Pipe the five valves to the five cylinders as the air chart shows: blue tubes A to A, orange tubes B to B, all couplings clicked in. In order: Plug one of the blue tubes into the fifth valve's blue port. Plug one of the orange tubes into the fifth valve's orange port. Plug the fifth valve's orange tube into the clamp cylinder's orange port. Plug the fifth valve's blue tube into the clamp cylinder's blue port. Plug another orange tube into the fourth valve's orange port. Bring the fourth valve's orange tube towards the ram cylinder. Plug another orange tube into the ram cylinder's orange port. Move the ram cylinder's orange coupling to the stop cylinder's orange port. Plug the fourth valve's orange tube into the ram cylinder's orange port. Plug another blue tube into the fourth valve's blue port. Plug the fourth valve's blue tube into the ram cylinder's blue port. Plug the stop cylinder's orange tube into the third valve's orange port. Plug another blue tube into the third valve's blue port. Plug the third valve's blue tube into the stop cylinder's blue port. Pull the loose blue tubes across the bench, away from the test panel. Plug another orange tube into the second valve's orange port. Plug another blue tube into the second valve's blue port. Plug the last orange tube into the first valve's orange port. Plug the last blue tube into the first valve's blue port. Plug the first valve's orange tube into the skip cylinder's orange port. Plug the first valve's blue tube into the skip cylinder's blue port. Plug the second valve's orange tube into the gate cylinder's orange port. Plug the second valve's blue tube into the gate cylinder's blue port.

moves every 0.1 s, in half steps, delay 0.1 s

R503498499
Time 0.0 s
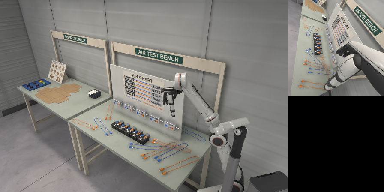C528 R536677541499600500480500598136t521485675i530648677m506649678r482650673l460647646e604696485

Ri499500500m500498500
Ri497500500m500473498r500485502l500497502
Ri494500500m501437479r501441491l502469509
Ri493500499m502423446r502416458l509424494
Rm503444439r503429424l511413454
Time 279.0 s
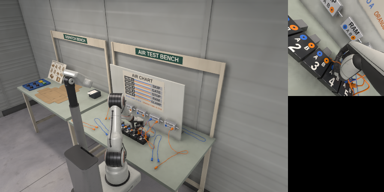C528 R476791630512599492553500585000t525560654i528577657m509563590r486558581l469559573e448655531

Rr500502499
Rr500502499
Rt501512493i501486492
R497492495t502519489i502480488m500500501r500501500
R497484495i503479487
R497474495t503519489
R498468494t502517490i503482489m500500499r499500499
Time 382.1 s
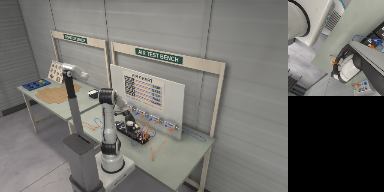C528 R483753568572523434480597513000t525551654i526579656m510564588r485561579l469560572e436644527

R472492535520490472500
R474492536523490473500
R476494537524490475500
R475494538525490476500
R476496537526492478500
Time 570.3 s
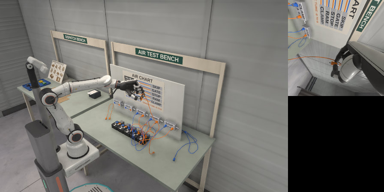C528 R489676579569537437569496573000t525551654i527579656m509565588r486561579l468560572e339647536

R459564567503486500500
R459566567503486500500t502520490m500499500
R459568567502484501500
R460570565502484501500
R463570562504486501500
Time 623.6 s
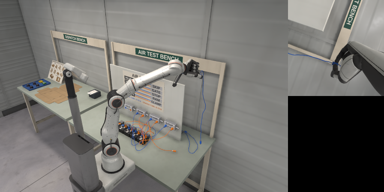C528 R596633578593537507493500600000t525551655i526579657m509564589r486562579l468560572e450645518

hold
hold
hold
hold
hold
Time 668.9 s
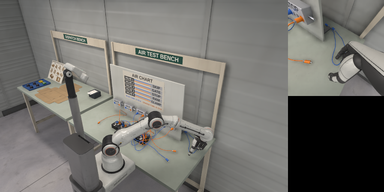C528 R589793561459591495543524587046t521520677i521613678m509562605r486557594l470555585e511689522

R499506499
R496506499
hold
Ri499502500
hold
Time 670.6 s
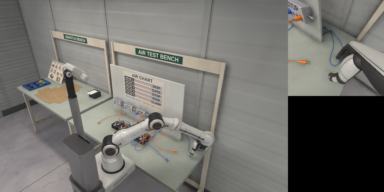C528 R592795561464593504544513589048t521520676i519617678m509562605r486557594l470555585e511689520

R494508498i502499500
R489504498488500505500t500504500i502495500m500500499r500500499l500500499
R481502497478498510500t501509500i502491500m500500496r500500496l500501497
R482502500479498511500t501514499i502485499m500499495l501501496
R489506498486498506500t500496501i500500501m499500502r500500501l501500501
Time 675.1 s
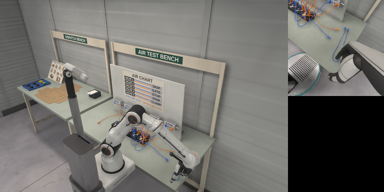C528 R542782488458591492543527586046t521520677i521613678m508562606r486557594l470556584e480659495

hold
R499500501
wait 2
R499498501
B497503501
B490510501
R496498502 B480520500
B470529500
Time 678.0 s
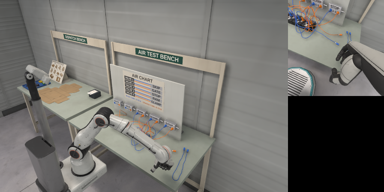C528 R515776504463592508565520573019t524536655i525593657m509562606r486557594l470556584e434662495

R583496566505524491500t500500499i500499500m500501500r500500501l501500500
R584496568505524491500t501506498r500500501
R582498565505524491500t501508497i500495498m500500499r500500498l501500499
R583500566504526490500t500502500i499501500m500500501r500500499l500500501
R583502566504526490500t500502499i500498499m500499500l500500499
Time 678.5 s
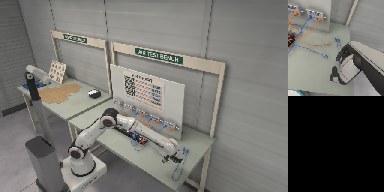C528 R538775522469593519581515557013t524541654i525590656m509562605r486557594l470556584e442668500

R583502569507524490500t500499501i500503501m500500502r500500501l500500501
R584506568507526490500
R583510566504526490500
R579514565505526491500i499501500
R579518565507528490500
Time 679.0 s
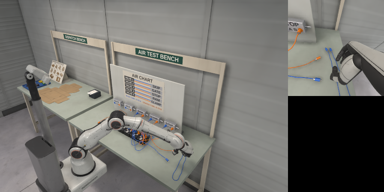C528 R562777540479594529592509538013t524542654i525591656m509562606r486557594l470555585e451677508

R579530562505528488500
R571540558504526490500
R555550547505522491500
R539552532504518493500
R522548517501512493500
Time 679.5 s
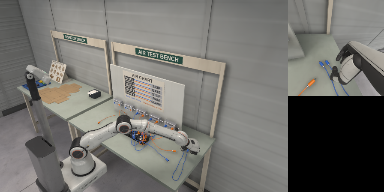C528 R582787557491593536598503517013t524542654i524592656m509562606r486557594l470556585e460691516

R509538508
R501526501
R500510500
hold
R497500500
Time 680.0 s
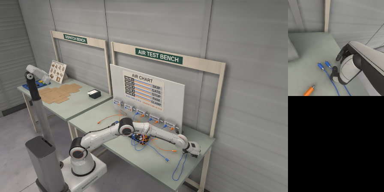C528 R586796559495593537599500512013t524542654i524592656m509562606r486557594l470556585e462697517

hold
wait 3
R497496497
R496496496
hold
hold
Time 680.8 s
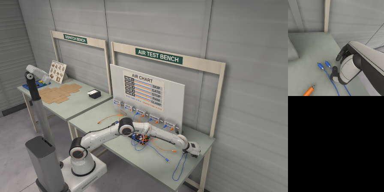C528 R586796559495593537599500512013t524542654i524592656m509562606r486557594l470556585e462696517

hold
R494498516501504499500t500501500
R489500533501508499500t501505499i501496499m500500498r500500499l500500499
R487506539500506500500t500502500i500498500m500500499r500500501l501500500
R490514532500504500500t500503499i500497499r500500499l500500499
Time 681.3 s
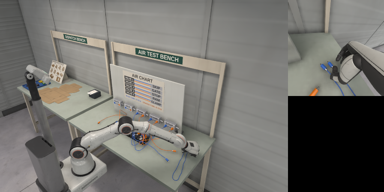C528 R585797563497593538600500509010t525544654i525590656m509562605r486557593l470556584e462695519

R493520520t500508497i501492497m500500496r500501496l500501497
R493522510500502500500t500499500i500499500m500500501r500501500l500500501
R496516504t500503499i501495499m500500498r500500499l501500499
R497512503t499495502i499504502m500500503r500500503l500500502
R497504500m500501502l500500501
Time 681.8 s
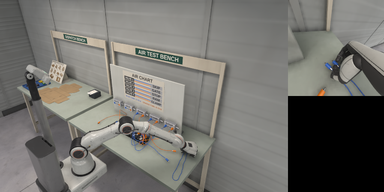C528 R584802567497593538600500507004t525548653i526586655m509561603r486557592l470556583e462697522

R497502500r500500502
Rt500497502
hold
hold
Ri500500501
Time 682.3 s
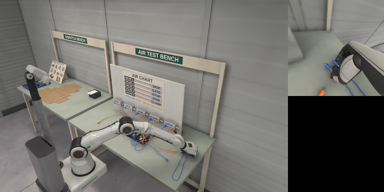C528 R584802567497593538600500507009t525545654i525589656m509562605r486557594l470556585e462697522

Rt499498501
hold
hold
Rt499500500i500498500
Rt500505500i501495500
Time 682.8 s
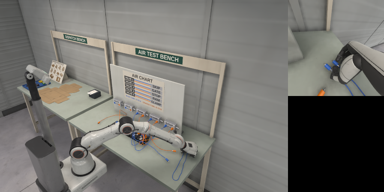C528 R584802567497593538600500507009t525544655i525589657m509562605r486557594l470556585e462697522

hold
Ri500495500
Rt499499500i500495500
Rt500501499i500497499r500500499l501500499
Rt500506497i501493497m500500496r500500496l501500496
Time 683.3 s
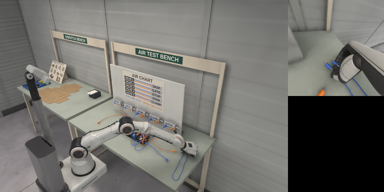C528 R584802567497593538600500507003t525548655i526583657m509562605r486557594l470556585e462697522

Rt501511496i502490495
Rt501511496i502490495m500500495r500500496l501501496
Rm500500495r500500496l501501496
Rt501510496i501491495r500500496
Rm500500496r500501496l500501497
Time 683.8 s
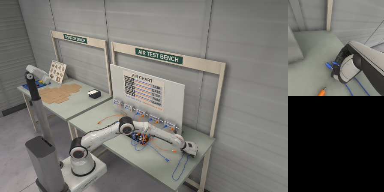C528 R584803567497593538600500507000t524550653i526580656m509562598r486557588l470557579e462698522

Rm500500496r499501496l500501497
Ri502490496m500500496r499501496l500501497
Rm500500496r499501496l500501497
Rm500500496r500501497l500501497
hold
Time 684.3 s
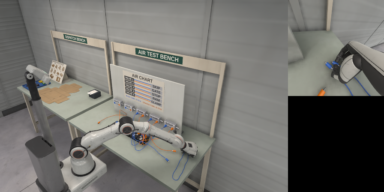C528 R584803567497593538600500507000t524551653i526580656m509562592r486558582l469558574e462697522

Rt502511497i502490495m500502498r500502498
hold
Rt502512496i502488494r499502499
R497496500t503518492i503482490
R497490500t503520490i503480488
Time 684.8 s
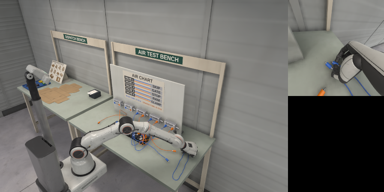C528 R584803567497593538600500507000t524551654i527580657m509564590r486560580l469559572e462697522

R497480500t503521490
R497472500i504480488
R499462499
R499456499m500500499
R497458500
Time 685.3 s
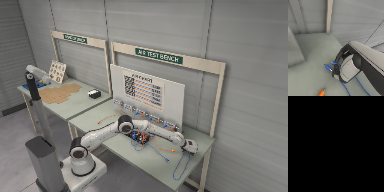C528 R584796567498592538600500507000t522552654i527580656m509564590r485560580l469559572e461695522

R497466500
R497476500
R497486500
R497494500
hold
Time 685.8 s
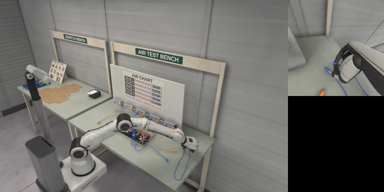C528 R584790567497593538600500507000t522552654i527580656m509564589r485560580l469559572e459691522

hold
R497482500499500499500
R496466499497498497500
R496442499491496495500
R493430496487494494500
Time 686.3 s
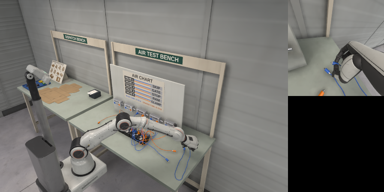C528 R584787567498593537600499507000t522552654i527580656m509564589r485560580l469559572e458689522

R493414496481492491500
R491408495475490489500
R490402496474488487500
R488402495472488489500
R490398493471488487500
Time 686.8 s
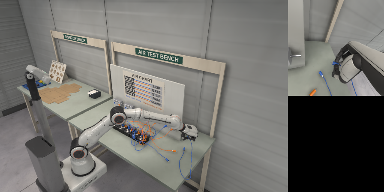C528 R582763565506598518598491517000t522552654i527580656m509564589r485560580l469559572e450677523

R490394493469488486500
R487392494471488487500
R487390494471488487500
R487392494471488487500
R487394494471488487500
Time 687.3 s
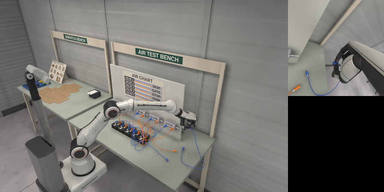C528 R580735562518598493594485530000t522552654i527580656m509564589r485560580l469559572e440667525

R488390492471488487500
R487392494474488487500
R487392494472488486500
R488394492471490487500
R488394495472490489500
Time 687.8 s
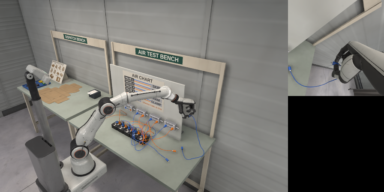C528 R578706558532590471588483545000t522552654i527580656m509564589r485560580l469559572e433662526

R487396494474488487500
R485394492472488486500
R485394492472488486500
R487396494472488486500
R488398492472490486500
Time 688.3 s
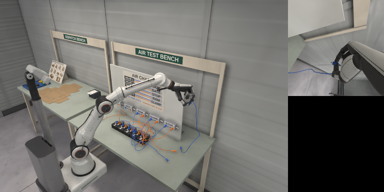C528 R576680556545577456581485557000t522552654i527580656m509564589r485560580l469559572e429659527

R488398492469490486500
R487398494469488486500
R488400492471488485500
R487404491471488485500
R488418492474490487500
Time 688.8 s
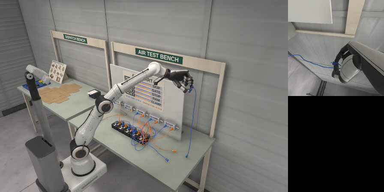C528 R574649553561554442572493569000t522552654i527580656m509564589r485560580l469559572e428659529

R491430495478490488500
R493448496484492491500
R493464496488496492500
R496476496493498496500
R497488497496498499500
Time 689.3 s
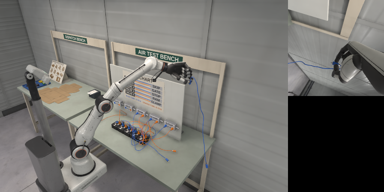C528 R573634552569539439566499575000t522552654i527580656m509564589r485560580l469559572e428659530

R499496499499500499500
hold
hold
hold
hold
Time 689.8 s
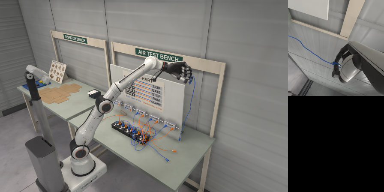C528 R573633552570538439566500575000t522552654i527580656m509564589r485560580l469559572e428660530

hold
hold
hold
hold
hold
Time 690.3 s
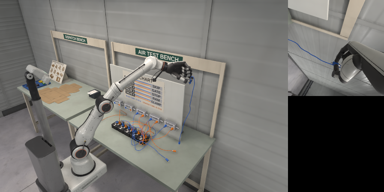C528 R573633552570538439566500575000t522552654i527580656m509564589r485560580l469559572e428660530

hold
hold
hold
hold
hold
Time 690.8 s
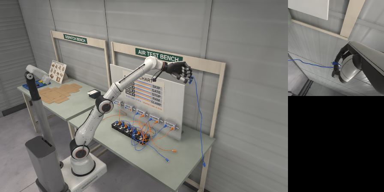C528 R573633552570538439566500575000t522552654i527580656m509564589r485560580l469559572e428660530

hold
hold
hold
hold
hold
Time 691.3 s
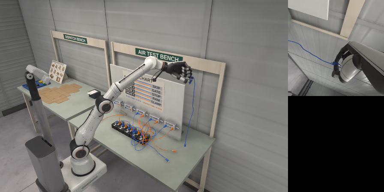C528 R573633552570538439566500575000t522552654i527580656m509564589r485560580l469559572e428660530

hold
hold
hold
hold
hold
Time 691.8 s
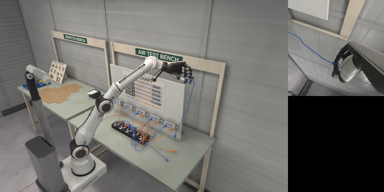C528 R573633552570538439566500575000t522552654i527580656m509564589r485560580l469559572e428660530

hold
hold
hold
hold
hold
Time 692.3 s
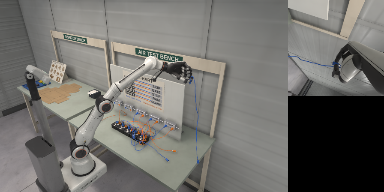C528 R573633552570538439566500575000t522552654i527580656m509564589r485560580l469559572e428660530

hold
hold
hold
hold
hold
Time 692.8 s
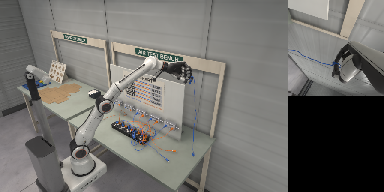C528 R573633552570538439566500575000t522552654i527580656m509564589r485560580l469559572e428660530

hold
hold
hold
hold
hold
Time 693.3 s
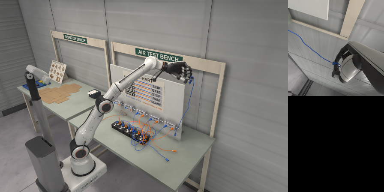C528 R573633552570538439566500575000t522552654i527580656m509564589r485560580l469559572e428660530

hold
hold
hold
hold
hold
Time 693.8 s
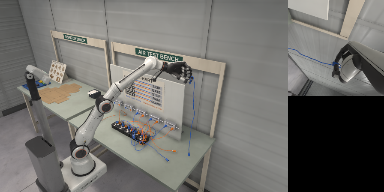C528 R573633552570538439566500575000t522552654i527580656m509564589r485560580l469559572e428660530

hold
hold
hold
hold
hold
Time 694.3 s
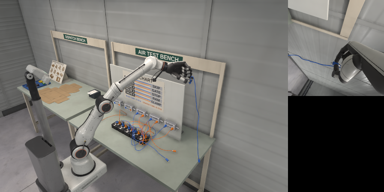C528 R573633552570538439566500575000t522552654i527580656m509564589r485560580l469559572e428660530

hold
hold
hold
hold
hold
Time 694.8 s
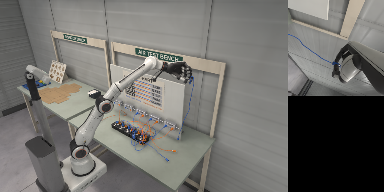C528 R573633552570538439566500575000t522552654i527580656m509564589r485560580l469559572e428660530

hold
hold
hold
hold
hold
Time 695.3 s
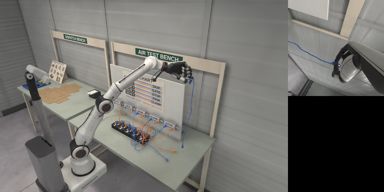C528 R573633552570538439566500575000t522552654i527580656m509564589r485560580l469559572e428660530

hold
hold
hold
hold
hold
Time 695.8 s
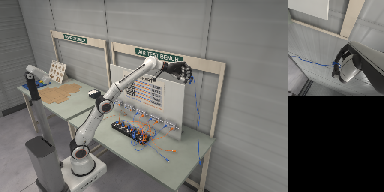C528 R573633552570538439566500575000t522552654i527580656m509564589r485560580l469559572e428660530

hold
hold
hold
hold
hold
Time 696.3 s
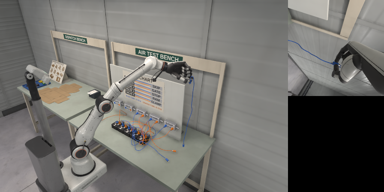C528 R573633552570538439566500575000t522552654i527580656m509564589r485560580l469559572e428660530

hold
hold
hold
hold
hold
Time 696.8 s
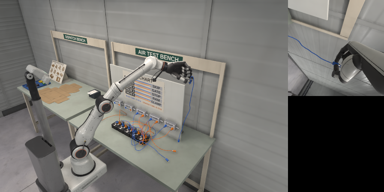C528 R573633552570538439566500575000t522552654i527580656m509564589r485560580l469559572e428660530

hold
hold
hold
hold
hold
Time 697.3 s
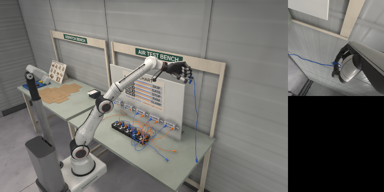C528 R573633552570538439566500575000t522552654i527580656m509564589r485560580l469559572e428660530

hold
hold
hold
hold
hold
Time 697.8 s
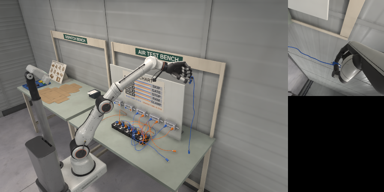C528 R573633552570538439566500575000t522552654i527580656m509564589r485560580l469559572e428660530

hold
hold
hold
hold
hold
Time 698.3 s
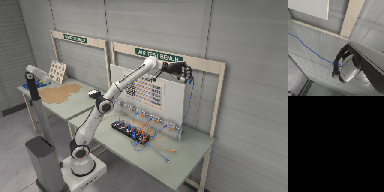C528 R573633552570538439566500575000t522552654i527580656m509564589r485560580l469559572e428660530

hold
hold
hold
hold
hold
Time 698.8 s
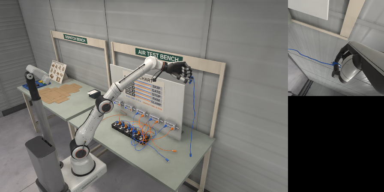C528 R573633552570538439566500575000t522552654i527580656m509564589r485560580l469559572e428660530

hold
hold
hold
hold
hold
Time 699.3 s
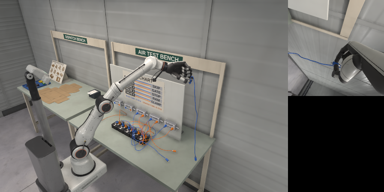C528 R573633552570538439566500575000t522552654i527580656m509564589r485560580l469559572e428660530

hold
hold
hold
hold
hold
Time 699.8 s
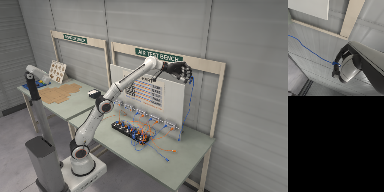C528 R573633552570538439566500575000t522552654i527580656m509564589r485560580l469559572e428660530

hold
hold
hold
hold
hold
